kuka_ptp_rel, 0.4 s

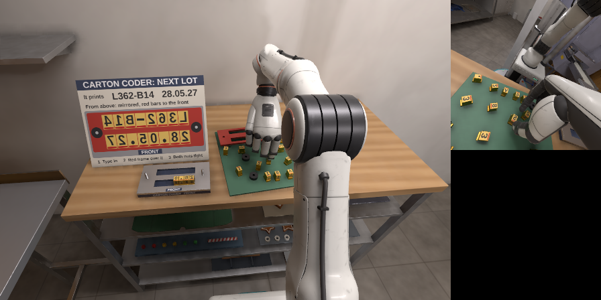R joints 3 31 72 -53 144 130, 561 -29 67, 3 -1 -100, -99 17 -4, 17, tips 29 33 177, 30 81 178, 9 62 105, -14 57 94, -31 56 87. Torso joints 381. Base. Camera 24 151 593, 73 -5 -68, -7 -100 0

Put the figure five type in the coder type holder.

PTP_REL {A1 0.17, A2 0.37, A3 2.93, A4 4.65, A5 -6.50, A6 4.42}
GRIP(16.9)
